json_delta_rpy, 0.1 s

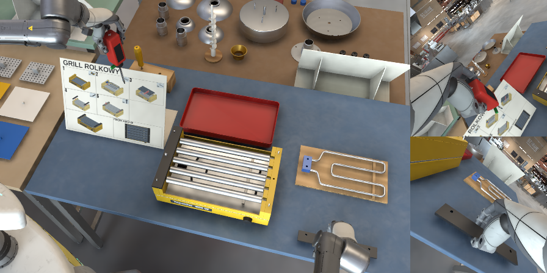R 675 -530 29, 0 -1 -100, 92 39 -1, 29, tips 15 28 134, 25 73 135, 7 73 136, -11 74 132. L 644 298 467, 0 1 -100, -100 0 0, 36, tips 14 -24 134, 26 -76 135, 7 -76 136, -11 -47 60. Base. Camera 146 -482 1280, 41 36 -84, 61 -79 -4

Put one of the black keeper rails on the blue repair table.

{"right": {"position": {"x": 0.0, "y": 0.8, "z": -4.1}, "grip": 0.14, "thumb": {"thumb_x": -1.0, "thumb_y": -4.9, "thumb_z": 2.0}, "index": {"index_x": 0.5, "index_y": 3.1, "index_z": 0.2}, "middle": {"middle_x": 0.3, "middle_y": 1.0, "middle_z": 0.0}}, "left": {"position": {"x": 0.0, "y": 0.3, "z": -0.1}, "grip": 0.20}}
